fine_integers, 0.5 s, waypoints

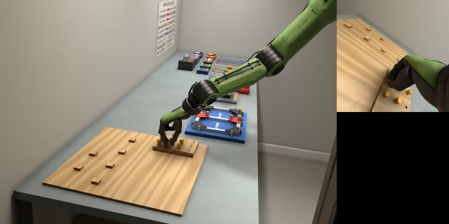R 450 -520 49, 0 0 -100, 45 -89 0, 3, tips 14 38 125, 25 57 126, 6 54 125, -10 40 62. Base. Camera 1280 227 592, -69 -63 -36, -70 72 7
44996,-52007,4897,30537,7348,-3,296,1416,3787,12453,2497,5731,12647,650,5433,12526,-1001,4018,6247,0,0,0

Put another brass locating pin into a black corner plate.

44676,-52380,8092,30698,6062,37,0,1616,4787,12153,2298,4952,12409,618,5085,12469,-1001,4121,5841,1,0,0
